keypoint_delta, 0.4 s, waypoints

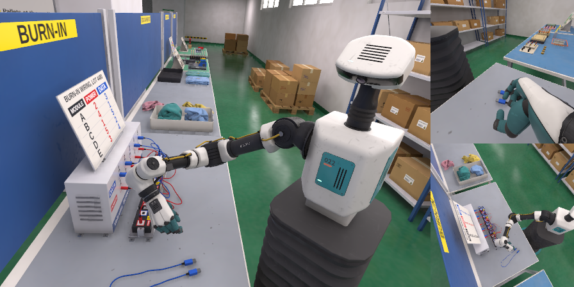R -69 657 671, 55 82 18, 31 0 -95, 13, tips 17 27 106, 18 67 107, 6 43 74, -10 40 66, -21 39 60. Base. Camera 1619, 3 44 90, 100 -8 0

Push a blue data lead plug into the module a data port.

R499500502499501505502501496t500500500i500500500m500500500r500500500l500500500 B537538524
